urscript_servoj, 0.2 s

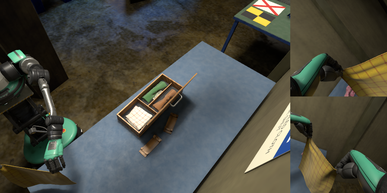R joints 128 54 -102 114 52 -70 87, 597 -174 1166, 47 9 -88, 86 -28 43, 0, tips 10 44 124, 18 48 125, 2 54 128, -12 44 121, -28 49 109. L joints 121 1 -142 31 13 25 128, 793 -2 1168, 46 -34 -82, -65 49 -57, 0, tips 17 -44 125, 23 -53 126, 4 -48 126, -13 -47 122, -27 -49 109. Torso joints 239. Base. Camera 1222 122 2069, -38 42 -82, 72 70 2
servoj([2.2311, 0.9447, -1.7752, 1.9814, 0.9014, -1.2176, 1.5158]) # right
rq_move(255) # right
set_thumb([0.010, 0.044, 0.124]) # right
set_index([0.018, 0.048, 0.125]) # right
set_middle([0.002, 0.054, 0.128]) # right
set_ring([-0.012, 0.044, 0.121]) # right
set_little([-0.028, 0.049, 0.109]) # right
servoj([2.1167, 0.0250, -2.4775, 0.5495, 0.2277, 0.4325, 2.2416]) # left
rq_move(255) # left
set_thumb([0.017, -0.044, 0.125]) # left
set_index([0.023, -0.053, 0.126]) # left
set_middle([0.004, -0.048, 0.126]) # left
set_ring([-0.013, -0.047, 0.122]) # left
set_little([-0.027, -0.049, 0.109]) # left
set_torso([0.239])
set_base([0.000, 0.000, 0.0000])

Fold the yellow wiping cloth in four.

servoj([2.2360, 0.9352, -1.7699, 1.9796, 0.9095, -1.2444, 1.5290]) # right
set_thumb([0.017, 0.065, 0.115]) # right
set_index([0.020, 0.035, 0.120]) # right
set_middle([0.005, 0.042, 0.122]) # right
set_little([-0.028, 0.050, 0.109]) # right
servoj([2.0527, -0.0323, -2.4852, 0.3888, 0.2148, 0.5075, 2.2670]) # left
set_thumb([0.017, -0.066, 0.115]) # left
set_index([0.020, -0.040, 0.121]) # left
set_middle([0.005, -0.041, 0.122]) # left
set_base([0.000, 0.000, 0.0002])
